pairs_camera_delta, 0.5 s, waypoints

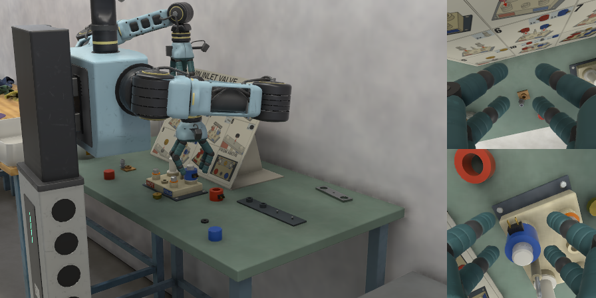R -86 52 1696, 1 97 25, -96 8 -27, 45, tips 19 -31 131, 19 31 131, -19 31 131, -19 -31 131. L -131 -206 1938, 1 96 27, 35 25 -90, 24, tips 19 20 131, 19 -20 131, -19 -19 131, -19 19 131. Base. Camera 1354, -1 -96 -27

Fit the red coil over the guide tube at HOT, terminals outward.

R: position x=+0 y=-19 z=-5 rotation rx=+0.0 ry=-0.2 rz=+0.0 grip=+1 thumb thumb_x=+0 thumb_y=+1 thumb_z=+0 index index_x=+0 index_y=+1 index_z=+0 middle middle_x=+0 middle_y=+0 middle_z=+0 ring ring_x=+0 ring_y=-1 ring_z=+0 | L: position x=+0 y=+0 z=-1 rotation rx=+0.2 ry=-0.1 rz=+0.4 grip=+1 thumb thumb_x=+0 thumb_y=+0 thumb_z=+1 index index_x=+0 index_y=+0 index_z=+0 middle middle_x=+0 middle_y=+1 middle_z=-1 ring ring_x=+0 ring_y=+0 ring_z=-1 | base forward=-1 left=+0 turn_left=+0.0
